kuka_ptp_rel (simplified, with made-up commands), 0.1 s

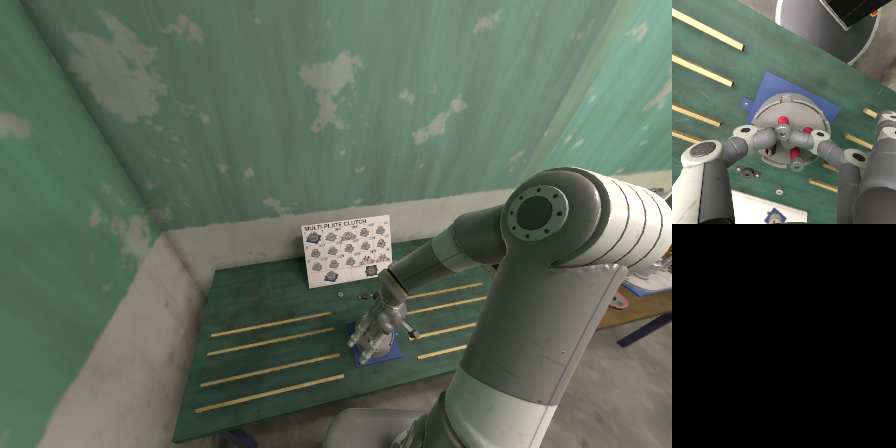R joints 36 24 41 139 -44 31 -98, 406 9 96, 0 0 -100, -58 81 0, 13, tips 0 -21 158, 30 119 161, 0 16 160, -30 118 163. Torso joints 803. Base. Camera 26 159 864, 78 2 -63, 3 -100 0

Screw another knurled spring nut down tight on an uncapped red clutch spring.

PTP_REL {A1 -2.42, A2 -0.60, A3 -2.60, A4 -0.09, A5 2.54, A6 -0.61, A7 9.64}
GRIP(0.0)
SET_index({index_x 0.0, index_y -0.9, index_z 1.0})
SET_ring({ring_x 0.0, ring_y -1.2, ring_z 1.1})
